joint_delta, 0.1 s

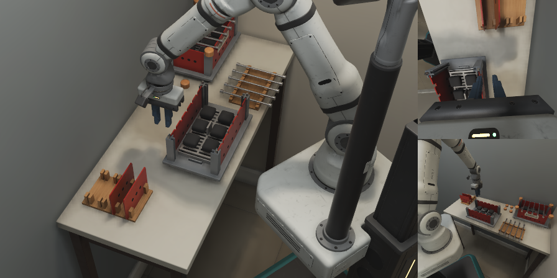R joints -37 27 112 0 41 -86, 451 289 155, 0 0 -100, 84 54 0, 22. Torso joints 545. Base. Camera -520 819 1271, 56 -39 -73, -57 -82 0

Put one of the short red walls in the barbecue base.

R446524473504502552500 B500500500
